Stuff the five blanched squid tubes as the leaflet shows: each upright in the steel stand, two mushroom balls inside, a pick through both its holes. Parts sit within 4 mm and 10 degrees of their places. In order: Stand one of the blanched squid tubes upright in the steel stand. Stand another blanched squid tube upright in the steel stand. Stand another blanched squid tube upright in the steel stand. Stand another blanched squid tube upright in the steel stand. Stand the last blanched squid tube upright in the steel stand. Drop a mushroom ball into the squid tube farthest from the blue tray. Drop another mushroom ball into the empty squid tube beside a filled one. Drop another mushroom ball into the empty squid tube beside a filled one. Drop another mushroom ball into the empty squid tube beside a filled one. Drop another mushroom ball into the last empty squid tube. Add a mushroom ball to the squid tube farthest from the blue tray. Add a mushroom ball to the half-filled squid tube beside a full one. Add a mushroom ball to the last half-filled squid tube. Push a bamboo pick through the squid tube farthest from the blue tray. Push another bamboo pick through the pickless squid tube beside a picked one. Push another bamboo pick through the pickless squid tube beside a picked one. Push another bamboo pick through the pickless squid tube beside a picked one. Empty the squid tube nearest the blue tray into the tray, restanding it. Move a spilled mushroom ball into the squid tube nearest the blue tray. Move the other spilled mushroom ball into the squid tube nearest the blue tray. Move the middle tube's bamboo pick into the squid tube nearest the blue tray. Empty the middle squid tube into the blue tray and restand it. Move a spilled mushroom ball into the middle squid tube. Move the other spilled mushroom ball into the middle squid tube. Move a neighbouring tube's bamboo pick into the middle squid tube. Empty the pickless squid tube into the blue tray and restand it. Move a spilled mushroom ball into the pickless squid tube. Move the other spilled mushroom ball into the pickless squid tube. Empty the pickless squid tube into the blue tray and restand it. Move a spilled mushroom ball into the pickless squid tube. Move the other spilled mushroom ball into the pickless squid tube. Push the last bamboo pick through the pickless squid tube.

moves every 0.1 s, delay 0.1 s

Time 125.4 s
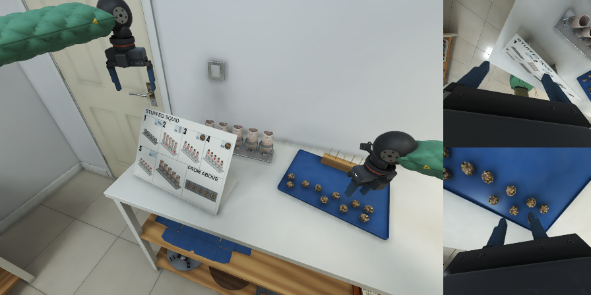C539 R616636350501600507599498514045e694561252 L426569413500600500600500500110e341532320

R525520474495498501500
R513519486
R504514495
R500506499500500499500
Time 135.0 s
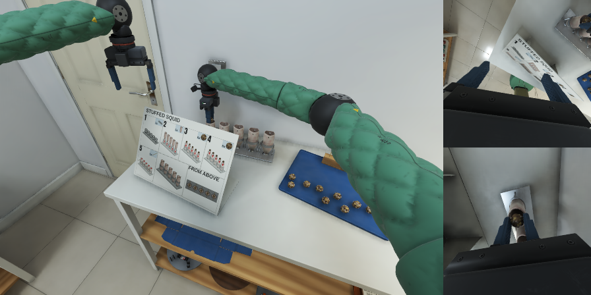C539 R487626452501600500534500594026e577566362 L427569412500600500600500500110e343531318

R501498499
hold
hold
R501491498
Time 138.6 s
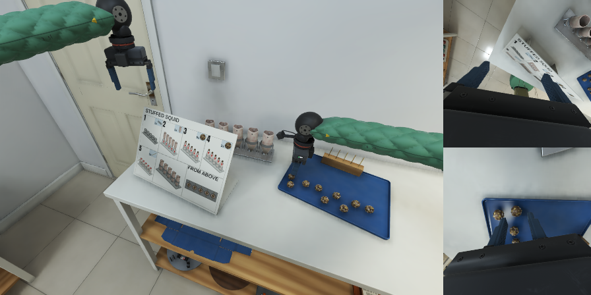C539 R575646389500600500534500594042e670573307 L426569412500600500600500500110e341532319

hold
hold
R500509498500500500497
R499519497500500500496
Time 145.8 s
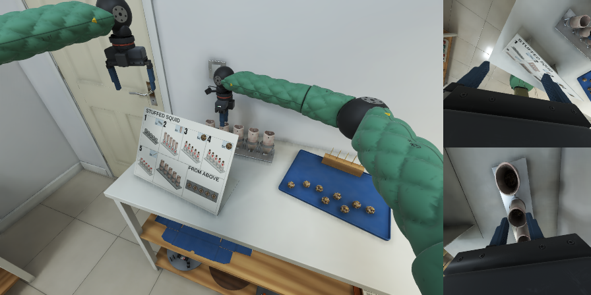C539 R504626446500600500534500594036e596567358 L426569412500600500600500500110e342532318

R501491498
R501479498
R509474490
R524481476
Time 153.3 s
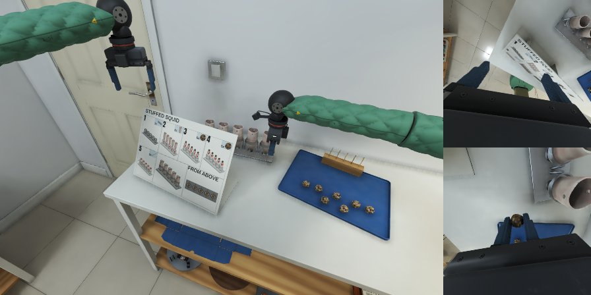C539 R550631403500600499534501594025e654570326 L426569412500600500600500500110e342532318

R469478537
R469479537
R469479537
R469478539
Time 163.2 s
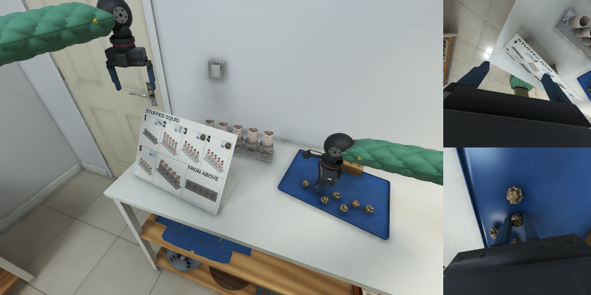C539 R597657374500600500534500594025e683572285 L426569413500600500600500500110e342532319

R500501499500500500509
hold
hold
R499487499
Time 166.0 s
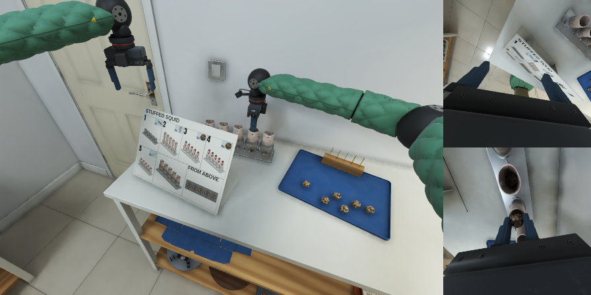C539 R537624434500600500534500594025e628566345 L426569412500600500600500500110e342532318

R501502499
R501501499
hold
hold
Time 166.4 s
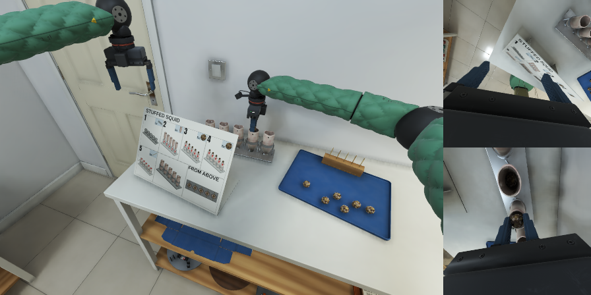C539 R537626434500600500534500594025e628567345 L426569412500600500600500500110e342532318

hold
hold
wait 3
R503498498
hold
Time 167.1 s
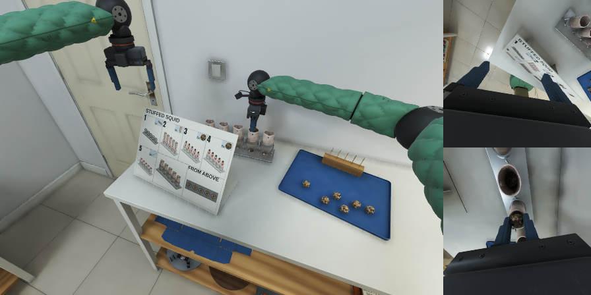C539 R536626434500600500534500594025e628567345 L426569412500600500600500500110e342532318

hold
hold
hold
R501499499500500500511
hold
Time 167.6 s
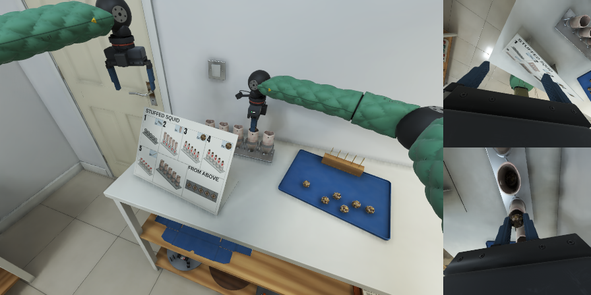C539 R537626434500600500534500594025e628567345 L426569412500600500600500500110e342532318

hold
hold
R501493499
R501481499
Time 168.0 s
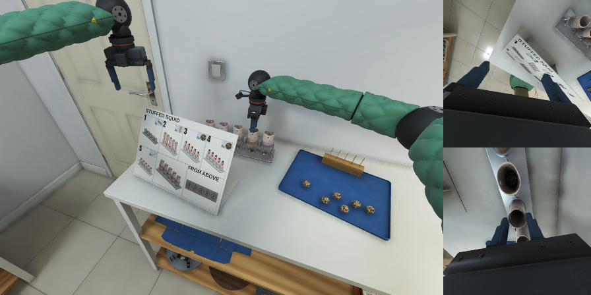C539 R537626434500600500534500594036e628567345 L426569412500600500600500500110e342532318

R507476492
R521481479
R533489469
R539494464
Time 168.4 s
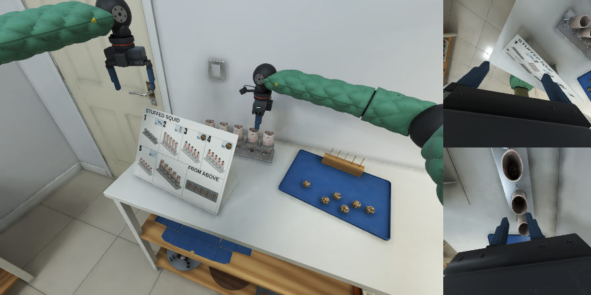C539 R543618429500600500534500594036e634564342 L426569412500600500600500500110e342532318

R541498462500501500503
R540501462
R540503462499500500500
R540504462e533502468
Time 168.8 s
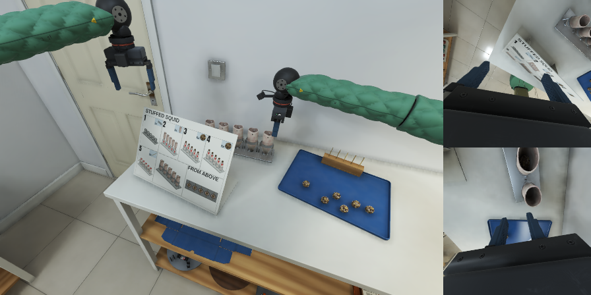C539 R558618414500600501534499594039e651564330 L426569412500600500600500500110e341532318

R540506461e531502467
R540507461e531501465
R539509462
R538510464500500500503
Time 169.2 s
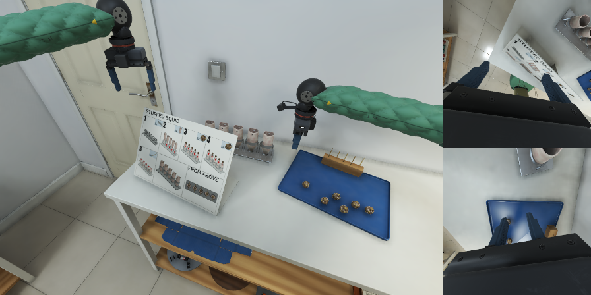C539 R575621398500600500534500594039e666564313 L426569412500600500600500500110e341531318

R538511464
R538514463
R536515464
R536516464
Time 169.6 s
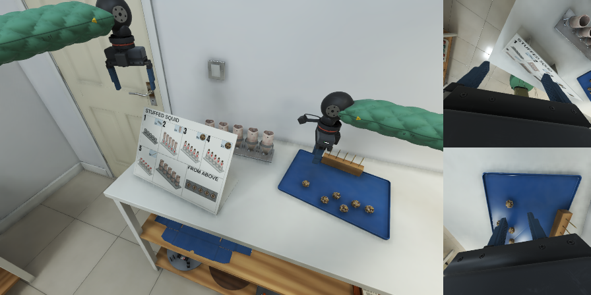C539 R591627383500600501534500594042e679565295 L426569412500600500600500500110e341532319

R536518464
R535518465
R531522469
R521525478e506499482
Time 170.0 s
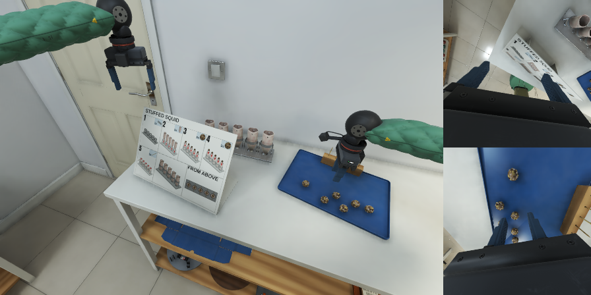C539 R606635369500600500534500594042e688565275 L426569413500600500600500500110e341532319

R511525488e500502497
R504518495
R501511498
R499503499
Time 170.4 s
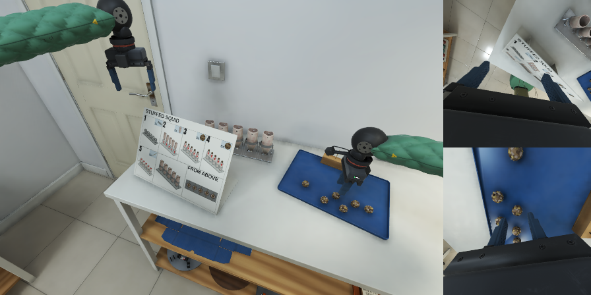C539 R611645365500600500534500594042e690565268 L426569413500600500600500500110e341532319

hold
hold
R500498499
hold
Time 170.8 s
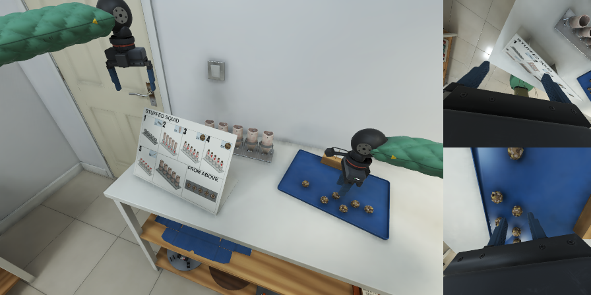C539 R611646364500600500534500594042e690566268 L426569413500600500600500500110e341532319

hold
R497499500
hold
hold
hold
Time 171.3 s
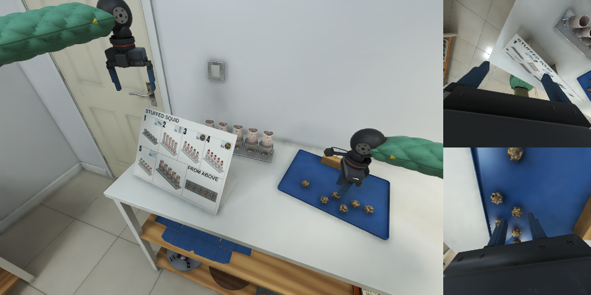C539 R611646365500600500534500594042e690566269 L426569413500600500600500500110e341532319

R499508499500500500497
R498519499
R498523499
R499519500500500500497
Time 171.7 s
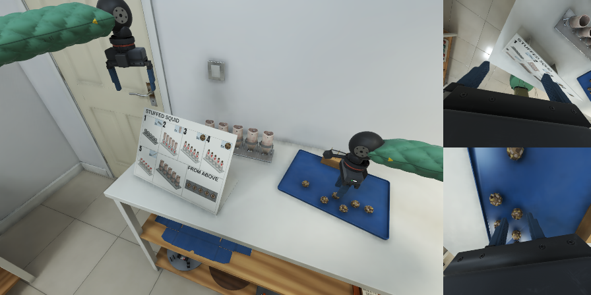C539 R611650365500600500534500594039e690567269 L426569413500600500600500500110e341532319

R499512499
R499504499500500500497
hold
R499498499501500499497
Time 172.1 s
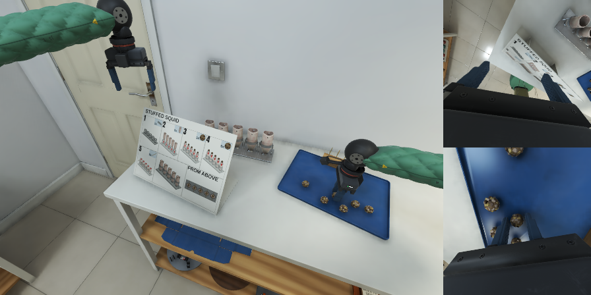C539 R610656365500600499534501594033e689569270 L426569413500600500600500500110e341532319

hold
R499499499500500500497
hold
R499498499500500500497
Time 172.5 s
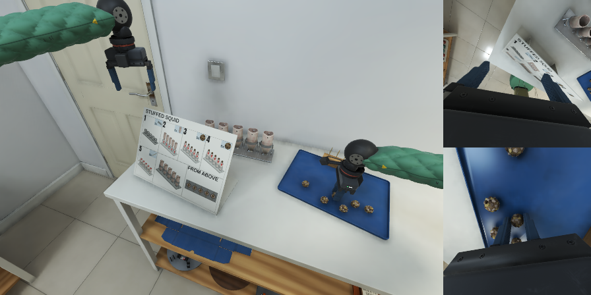C539 R610656365500600500534500594027e689569271 L426569413500600500600500500110e341532319

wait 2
R499501499
R499503499
R499503499500500500496
R499503499500500500509
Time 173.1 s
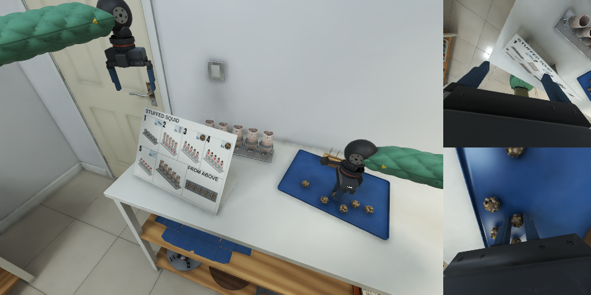C539 R610657365500600500534500594026e689569271 L426569413500600500600500500110e341532319

hold
hold
hold
R500501499500500500509
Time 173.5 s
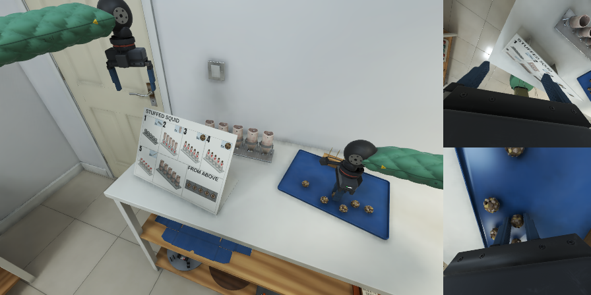C539 R610657365500600500534500594027e689569271 L426569413500600500600500500110e342532320

hold
hold
R500488499
R498474501
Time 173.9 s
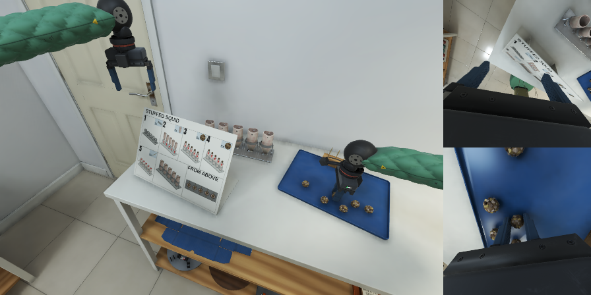C539 R610657365500600500534500594027e689569271 L426569413500600500600500500110e341532319

R491462508
R483459516
R474465527e486498539
R467475535e480500550
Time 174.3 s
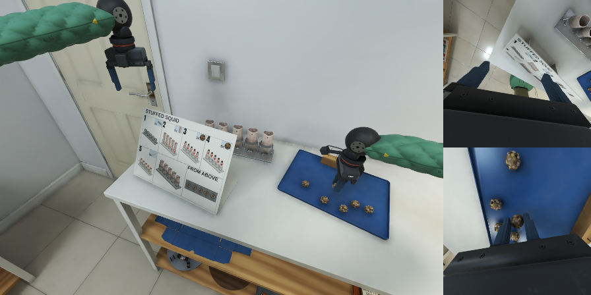C539 R608646367500600500534500594027e688567273 L426569413500600500600500500110e341532319

R464480538
R465482537
R465481537
R465481537
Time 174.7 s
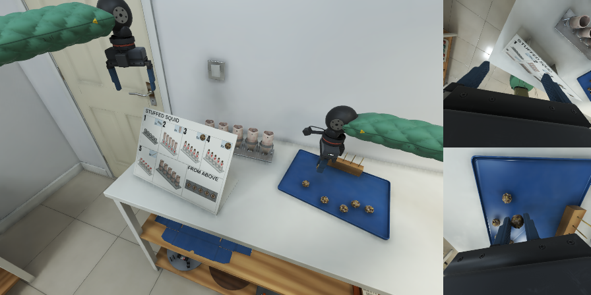C539 R595636382500600499534500594027e680567292 L426569413500600500600500500110e342532319

R464481537
R464481538e465497549
R465482538
R465481538
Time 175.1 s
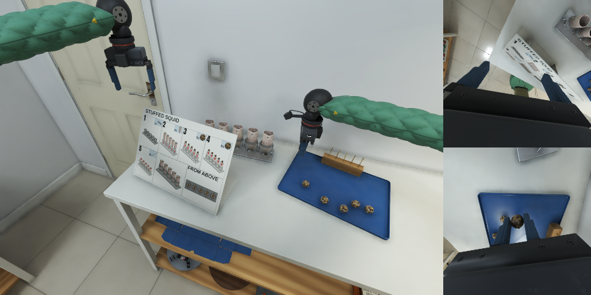C539 R579628400500600499534500594027e668567310 L426569412500600500600500500110e341532319

R465482537
R465482537
R465482537
R467485535
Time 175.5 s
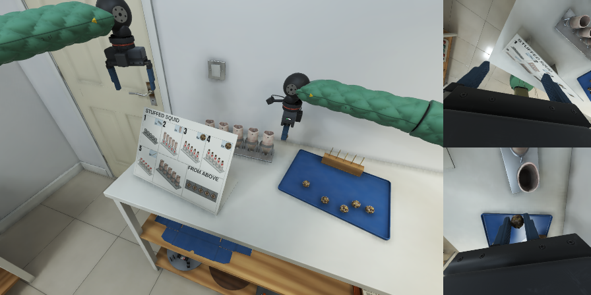C539 R564621416500600499534501594027e654565326 L426569412500600500600500500110e342532318

R476499526
R485513516
R495517506
R500513501
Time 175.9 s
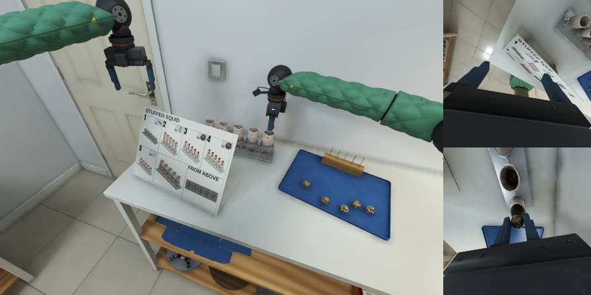C539 R554620428500600499534500594027e642565336 L426569412500600500600500500110e342532318

R502507499
R501504498
R500503499
R501502499
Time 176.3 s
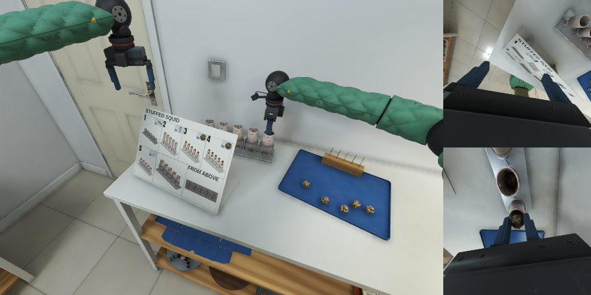C539 R553625428500600500534500594027e641567337 L426569412500600500600500500110e341532318

hold
hold
hold
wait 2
R501499498
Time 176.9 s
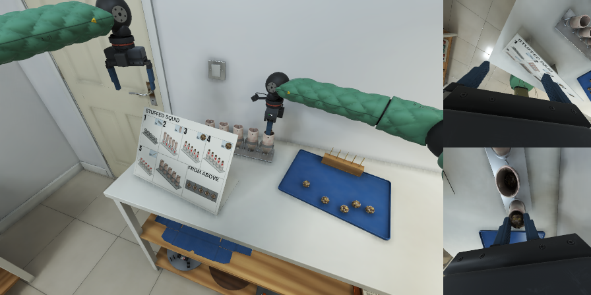C539 R553626428500600500534500594027e642567337 L426569412500600500600500500110e342532318

R502499498
hold
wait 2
R500498498500500500510
R500498498500500500509
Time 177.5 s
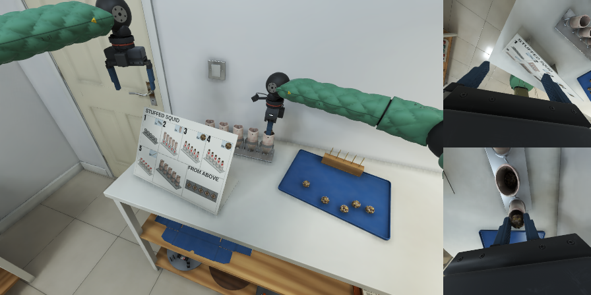C539 R554626428500600500534500594027e642567336 L426569412500600500600500500110e342532318

hold
hold
R502494498
R503483496
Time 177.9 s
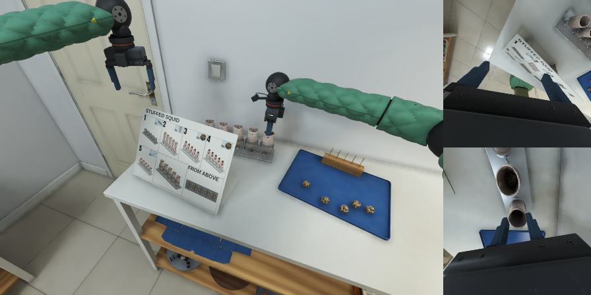C539 R554626428500600500534500594036e642567336 L426569412500600500600500500110e342532318

R508480488
R518492473
R526507461500500500503e527504477
R530513456e531505472
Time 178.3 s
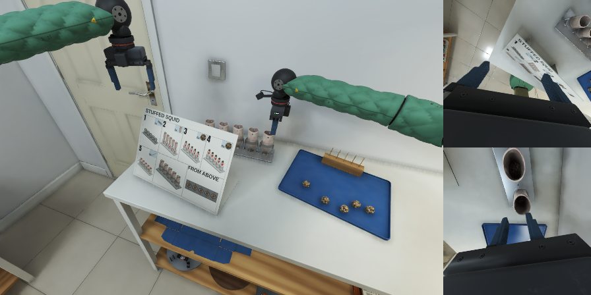C539 R559622421501600500534500594036e647565332 L426569412500600500600500500110e342532318

R530514456500500500505e530505471
R529517456
R528516458499500501506
R528516458
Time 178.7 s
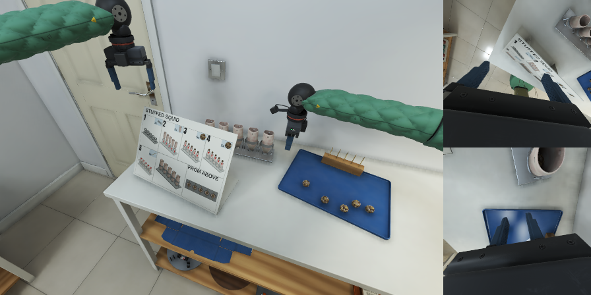C539 R570628403500600501534499594036e662566318 L426569412500600500600500500110e341532318

R529516456499500500507
R528515456
R525517461500500500500
R519523470
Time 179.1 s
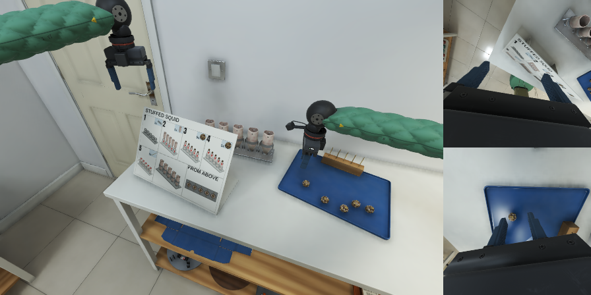C539 R582635385500600500534500594043e674568302 L426569412500600500600500500110e341532319

R511525481e505505490
R504519492e499505500
R501511498
hold
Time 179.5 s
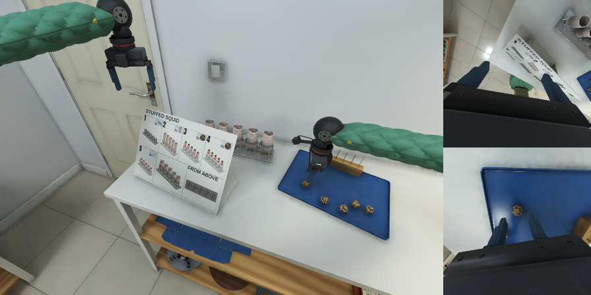C539 R587645379500600500534500594043e679571294 L426569413500600500600500500110e341532319

hold
hold
hold
hold
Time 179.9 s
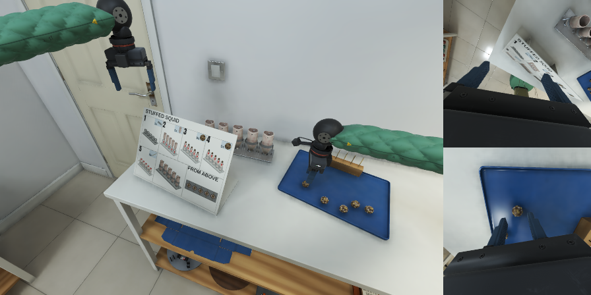C539 R587646379500600500534500594043e679571294 L426569412500600500600500500110e341532319

hold
R498499500
R497499500
R498498500
hold
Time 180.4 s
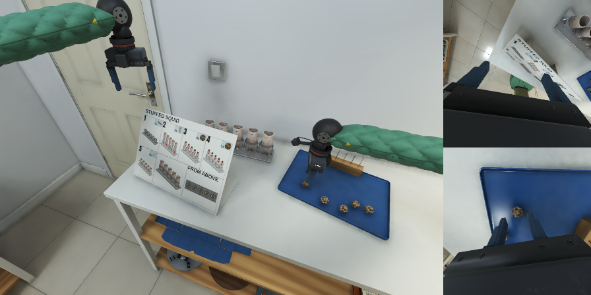C539 R586646379500600500534500594043e678571294 L426570412500600500600500500110e341532319

hold
R501510499500500500497
R502520499500500500496
R501524498
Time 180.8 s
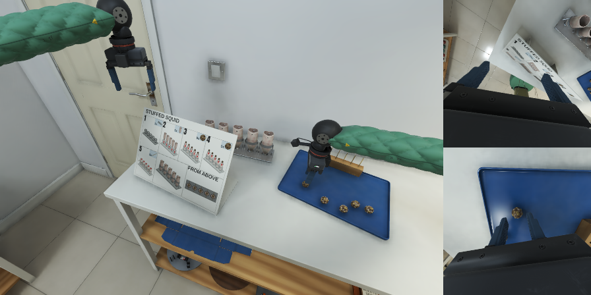C539 R587649379500600500534500594039e678572294 L426569412500600500600500500110e341532319

R500520499500500500497
R499512499
R499504499
R499500499
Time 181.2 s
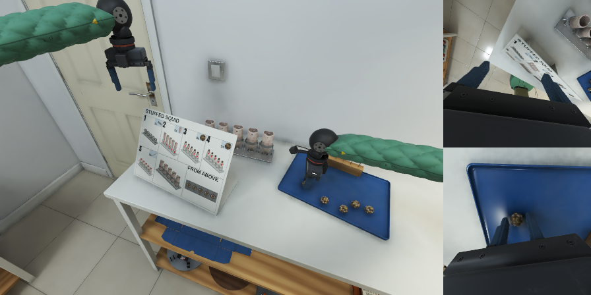C539 R587656379500600499534501594036e677575294 L426570412500600500600500500110e341532319

R500499499501500500497
R500499499501500500496
R500498499
R499498499500500500497
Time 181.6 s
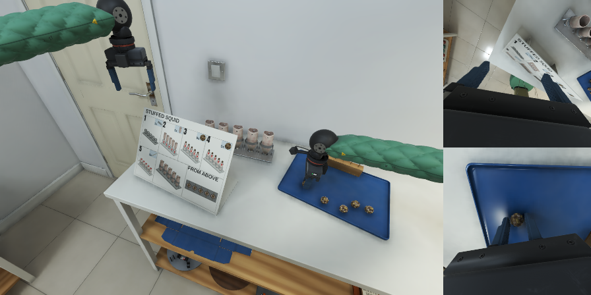C539 R587657379500600500534500594032e678575294 L426569412500600500600500500110e341532319

hold
R500499499500500500497
hold
hold
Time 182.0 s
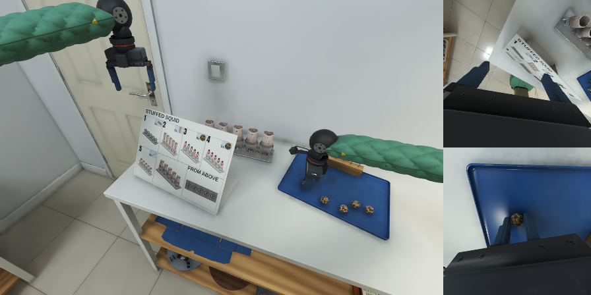C539 R587657379500600500534500594027e678575294 L426570412500600500600500500110e341532319

hold
R499501499
R499503499
R500503499
R500502499500500499496
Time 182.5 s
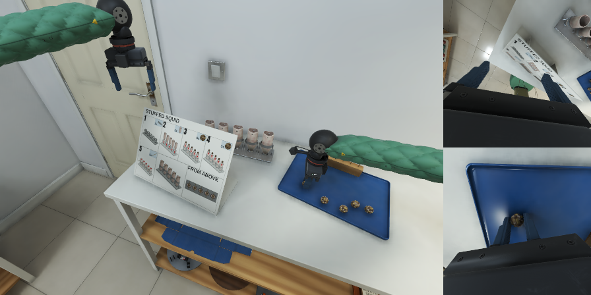C539 R587657379500600500534500594027e678576295 L426569413500600500600500500110e341532319

R500501499500500499509
hold
hold
hold
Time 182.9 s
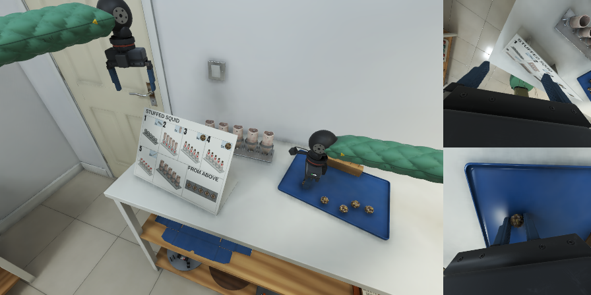C539 R587657379500600500534500594027e678576295 L426570413500600500600500500110e342532319

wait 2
R499487499
R497473500e498492506
R488462508e492488517
R477460515
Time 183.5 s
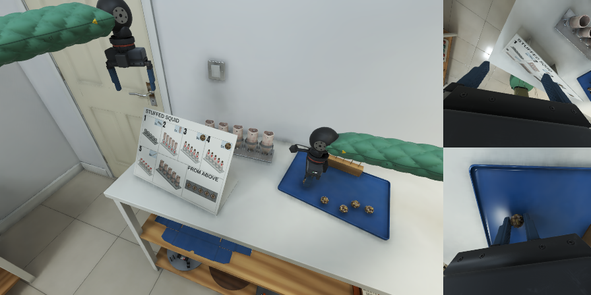C539 R586653379500600500534500594027e678574295 L426570412500600500600500500110e341532319

R464467524
R458477529
R454483532
R455485532
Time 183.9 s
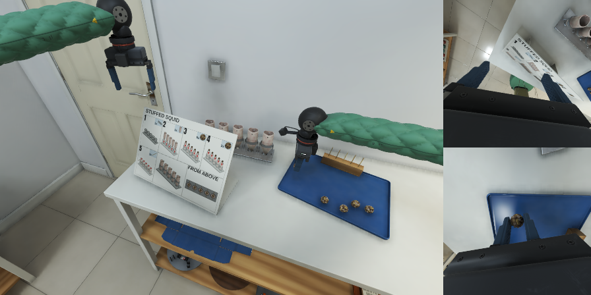C539 R573639389501600500534500594027e670571308 L426569413500600500600500500110e342532319

R455484531
R456483531e457498544
R456483531e457497541
R456484531e455498539
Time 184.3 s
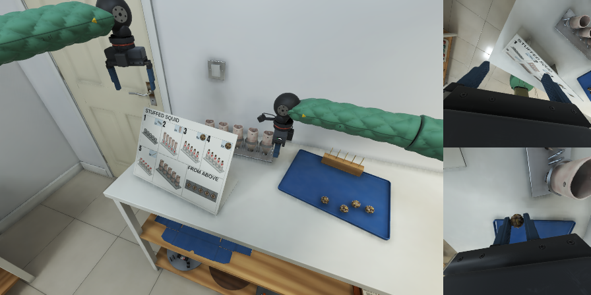C539 R557634401501600500534500594027e655570325 L426569412500600500600500500110e342532318

R456485531e452499538
R455484532
R456484531
R457484531
